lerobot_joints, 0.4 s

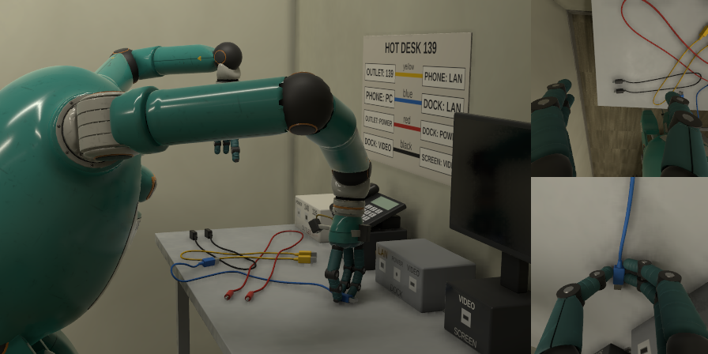R joints 116 62 -106 97 100 -68 17, 506 -213 17, -9 -7 -99, 77 63 -12, 13, tips 0 -17 146, 12 13 146, -12 13 146. L joints 104 100 -64 119 -72 93 -44, 420 335 215, 0 0 -100, 0 -100 0, 126, tips 0 75 145, 12 -74 147, -12 -74 147. Torso joints 390. Base. Camera -29 -1516 471, 28 95 -17, 96 -28 0
{"right_j1.pos": 115.8, "right_j2.pos": 62.0, "right_j3.pos": -105.8, "right_j4.pos": 97.5, "right_j5.pos": 100.0, "right_j6.pos": -68.0, "right_j7.pos": 16.8, "right_grip.pos": 11, "right_thumb_x.pos": 0.0, "right_thumb_y.pos": -17.1, "right_thumb_z.pos": 146.4, "right_index_x.pos": 11.5, "right_index_y.pos": 13.4, "right_index_z.pos": 145.9, "right_middle_x.pos": -11.5, "right_middle_y.pos": 13.5, "right_middle_z.pos": 145.8, "left_j1.pos": 104.3, "left_j2.pos": 99.8, "left_j3.pos": -63.8, "left_j4.pos": 119.2, "left_j5.pos": -72.4, "left_j6.pos": 93.4, "left_j7.pos": -43.8, "left_grip.pos": 100, "left_thumb_x.pos": 0.0, "left_thumb_y.pos": 75.1, "left_thumb_z.pos": 145.4, "left_index_x.pos": 11.5, "left_index_y.pos": -74.0, "left_index_z.pos": 146.6, "left_middle_x.pos": -11.5, "left_middle_y.pos": -74.0, "left_middle_z.pos": 146.6, "t1.pos": 390.1, "forward.pos": 0.0, "left.pos": 0.0, "turn_left.pos": 0.0}

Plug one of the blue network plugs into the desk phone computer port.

{"right_j1.pos": 114.8, "right_j2.pos": 66.1, "right_j3.pos": -105.6, "right_j4.pos": 102.5, "right_j5.pos": 95.9, "right_j6.pos": -62.5, "right_j7.pos": 18.8, "right_grip.pos": 11, "right_thumb_x.pos": 0.0, "right_thumb_y.pos": -15.1, "right_thumb_z.pos": 146.0, "right_index_x.pos": 11.5, "right_index_y.pos": 14.4, "right_index_z.pos": 146.4, "right_middle_x.pos": -11.5, "right_middle_y.pos": 14.3, "right_middle_z.pos": 146.3, "left_j1.pos": 104.4, "left_j2.pos": 99.7, "left_j3.pos": -63.8, "left_j4.pos": 119.1, "left_j5.pos": -72.5, "left_j6.pos": 93.5, "left_j7.pos": -43.8, "left_grip.pos": 100, "left_thumb_x.pos": 0.0, "left_thumb_y.pos": 75.1, "left_thumb_z.pos": 145.4, "left_index_x.pos": 11.5, "left_index_y.pos": -74.0, "left_index_z.pos": 146.6, "left_middle_x.pos": -11.5, "left_middle_y.pos": -74.0, "left_middle_z.pos": 146.6, "t1.pos": 390.1, "forward.pos": -0.1, "left.pos": -0.1, "turn_left.pos": 0.0}
